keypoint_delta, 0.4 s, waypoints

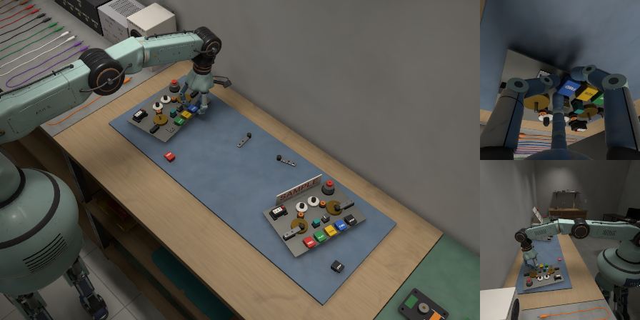R -129 1194 1222, -17 98 -10, -56 -18 -81, 25, tips 0 -9 143, 23 11 145, -25 11 145. Base. Camera 2085, 1 77 64, 100 -2 0

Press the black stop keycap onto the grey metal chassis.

R500496500510503514490497486t500476503i500503501m500503501 B500500500
